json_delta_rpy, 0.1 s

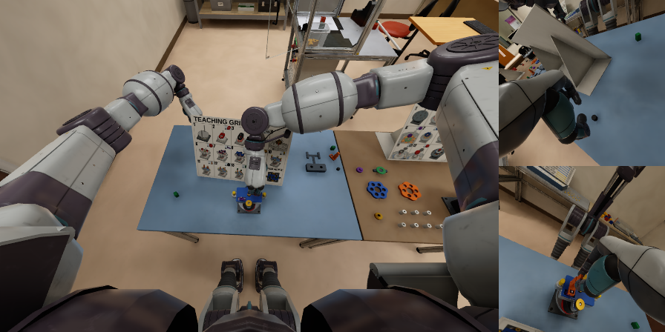R 333 -27 168, -8 -1 -100, -98 16 8, 0, tips 22 43 153, 24 70 155, 9 56 78. L 728 277 71, 0 -1 -100, 68 73 -1, 13, tips 24 -35 133, 26 -82 135, 9 -54 93. Base. Head 0 60. Camera 100 0 747, 50 0 -87, 0 -100 0

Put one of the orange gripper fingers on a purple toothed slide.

{"right": {"position": {"x": -0.3, "y": 0.1, "z": -1.5}}}
